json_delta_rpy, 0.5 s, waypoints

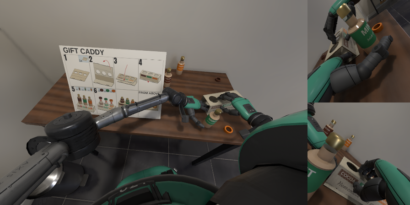R 310 -454 45, 52 -4 -86, 85 -5 52, 32, tips 20 49 120, 21 95 125, 4 97 125, -13 97 122, -28 97 106. L 349 -318 -20, 0 -17 -99, 6 98 -17, 85, tips 116 -44 45, 30 -140 101, 5 -149 108, -6 -136 106, -17 -39 55. Base. Camera 117 -21 487, 57 -20 -80, -29 -96 3

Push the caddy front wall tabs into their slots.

{"right": {"position": {"x": -0.3, "y": -0.9, "z": -7.7}, "rotation": {"roll": 0.1, "pitch": -1.7, "yaw": 0.0}, "grip": 0.17, "thumb": {"thumb_x": 0.6, "thumb_y": 0.8, "thumb_z": -0.2}, "index": {"index_x": 0.0, "index_y": -4.2, "index_z": 0.9}, "middle": {"middle_x": 0.4, "middle_y": -6.1, "middle_z": 0.3}, "ring": {"ring_x": 0.0, "ring_y": 0.1, "ring_z": 0.0}, "little": {"little_x": 0.6, "little_y": -0.5, "little_z": 0.2}}, "left": {"position": {"x": 2.2, "y": 3.7, "z": -12.3}, "rotation": {"roll": 3.6, "pitch": 0.5, "yaw": 0.3}, "grip": 0.73, "thumb": {"thumb_x": 0.0, "thumb_y": 0.4, "thumb_z": -0.9}, "index": {"index_x": 1.5, "index_y": -2.3, "index_z": -3.3}, "middle": {"middle_x": -5.3, "middle_y": 7.2, "middle_z": 6.9}, "ring": {"ring_x": 1.6, "ring_y": 7.6, "ring_z": 5.5}, "little": {"little_x": 0.2, "little_y": 0.5, "little_z": 0.5}}, "base": {"forward": -0.1, "left": 0.0, "turn_left": 0.0}}
